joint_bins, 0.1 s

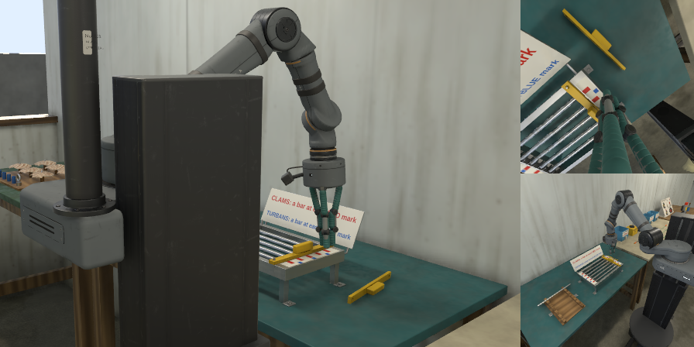R joints 58 44 47 107 -20 28 -11, 37 -498 129, -10 -2 -99, -99 -7 10, 9. Torso joints 869. Base. Camera -871 575 580, 71 -67 -20, -68 -73 2

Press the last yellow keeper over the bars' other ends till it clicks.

129 129 138 116 111 129 136 13 128 128 128 128
